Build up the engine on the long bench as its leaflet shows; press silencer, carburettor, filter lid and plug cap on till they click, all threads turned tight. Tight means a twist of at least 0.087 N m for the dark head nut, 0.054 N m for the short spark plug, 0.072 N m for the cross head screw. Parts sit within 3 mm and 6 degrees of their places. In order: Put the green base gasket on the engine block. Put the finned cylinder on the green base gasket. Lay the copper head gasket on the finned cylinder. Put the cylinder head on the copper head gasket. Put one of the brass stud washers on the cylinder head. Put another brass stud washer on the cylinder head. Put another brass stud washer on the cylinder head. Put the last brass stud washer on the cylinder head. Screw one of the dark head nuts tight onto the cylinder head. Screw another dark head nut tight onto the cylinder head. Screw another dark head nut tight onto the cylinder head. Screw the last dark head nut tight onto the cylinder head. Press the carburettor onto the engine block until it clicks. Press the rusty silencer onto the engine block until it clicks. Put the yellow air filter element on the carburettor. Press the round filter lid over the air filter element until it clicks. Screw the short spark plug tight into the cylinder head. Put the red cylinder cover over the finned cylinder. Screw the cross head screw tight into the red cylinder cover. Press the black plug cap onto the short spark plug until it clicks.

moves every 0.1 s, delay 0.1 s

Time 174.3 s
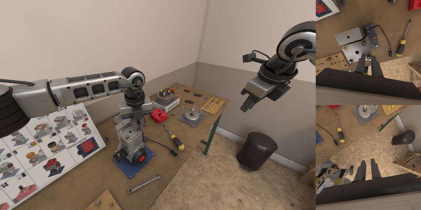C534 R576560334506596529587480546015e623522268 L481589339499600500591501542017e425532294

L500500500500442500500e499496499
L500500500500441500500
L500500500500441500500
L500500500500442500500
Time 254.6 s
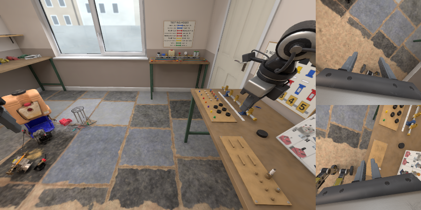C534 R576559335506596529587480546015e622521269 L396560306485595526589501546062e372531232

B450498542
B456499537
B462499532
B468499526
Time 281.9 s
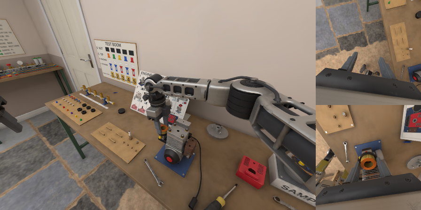C534 R507600349517598488557500582053e556538314 L397560306485595526589502546062e372531232

hold
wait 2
R499495500
R498489501
R500482501
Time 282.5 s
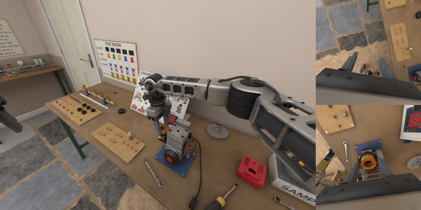C534 R507598349517598488557500582053e556537314 L397560306485595526589502546062e372531232

R506477500501500500500
R521471496503501500500
R536468491505502501500
R546470488508503502500
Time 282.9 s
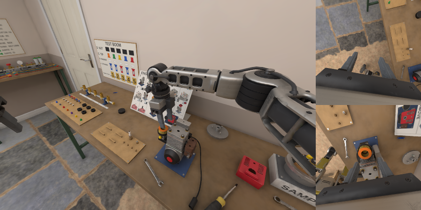C534 R513588348517598491558497582053e561532314 L397560306485595526589501546062e372531232

R550473487510504502500e561482482
R552475487511504503500
R553477487512505503500
R554478487512505503500
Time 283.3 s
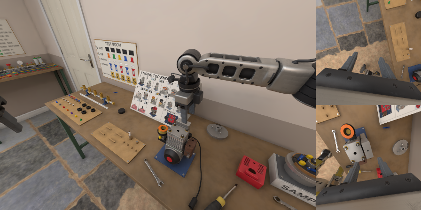C534 R534576343513599506562487577053e587525306 L397560306485595526589501546062e372531232

R554478488512504504500
R555479488511504504500
R555480488509504503500
R551481490507503502500
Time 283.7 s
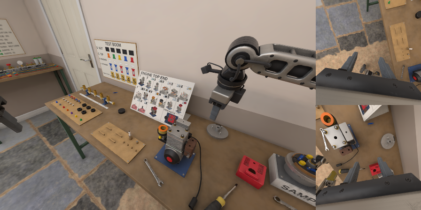C534 R558567337508597523568478570053e610525288 L397560306485595526589501546062e372531232

R545483492505502502500
R533488496
R520492498
R509496500
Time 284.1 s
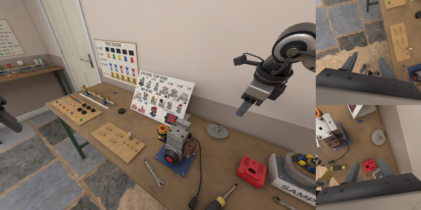C534 R575560334506596529571476567053e622528272 L396560306485595526589501546062e371531232

hold
hold
hold
B496500505
B485500518
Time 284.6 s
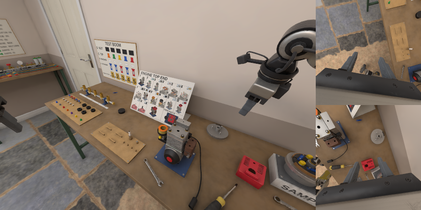C534 R576559334506596528570476567053e622528271 L397560306485595526589502546062e372531232

R499500499 B470499535
R499499498501500500500 L499499496 B456498550
R499498498 B447497560
L500499498 B445497564
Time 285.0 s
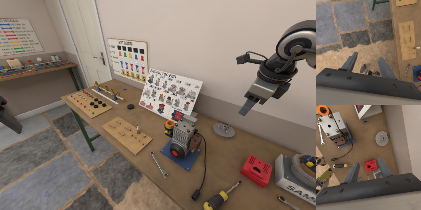C534 R576560334506596528571476567053e622528271 L396560306485596525589502546062e372531232

R500500500 B448497561
B457498551
B469499536
B485499518
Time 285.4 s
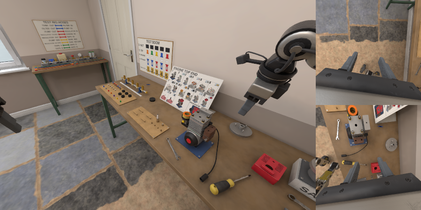C534 R576559335506595529570475566053e622528272 L396560306485595526589501546062e372531233

R501501502 L501501503 B501500507
L501501504 B514500509
R500501501 B525500520
R499500501 B535501530
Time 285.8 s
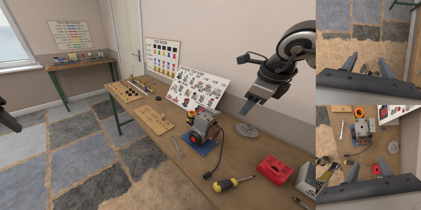C534 R576559335506595529571475566053e622528271 L397560306485595526589501546062e371531233

L499501500 B544502539
R499501502 B551502546
B557503552
B562503555
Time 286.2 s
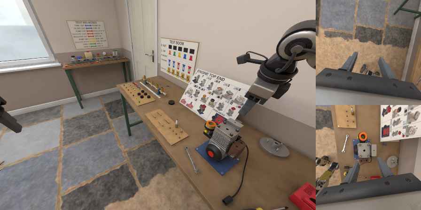C534 R576559335506595529570475566053e622528271 L396560306485595526589502546062e372531232

R499500501 L499500500 B565504558
B566504559
R499500500 B565504558
B562503555
